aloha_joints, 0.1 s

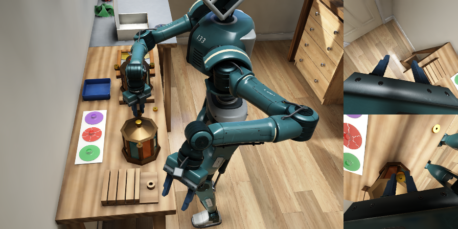R joints 72 -6 -81 84 -109 99 141, 378 120 149, 0 0 -100, -81 -59 -1, 23. L joints 82 122 -76 114 -99 76 41, 258 622 273, 29 31 -91, 73 -68 0, 60. Torso joints 492. Base. Camera 300 1080 1033, -5 -73 -69, -100 6 0
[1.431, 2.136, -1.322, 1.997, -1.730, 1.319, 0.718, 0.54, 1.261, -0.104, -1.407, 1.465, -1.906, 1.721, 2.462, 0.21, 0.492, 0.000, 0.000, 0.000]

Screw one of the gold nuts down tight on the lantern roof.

[1.431, 2.136, -1.322, 1.997, -1.730, 1.319, 0.719, 0.54, 1.247, -0.109, -1.393, 1.463, -1.923, 1.737, 2.657, 0.15, 0.492, 0.000, 0.000, 0.000]
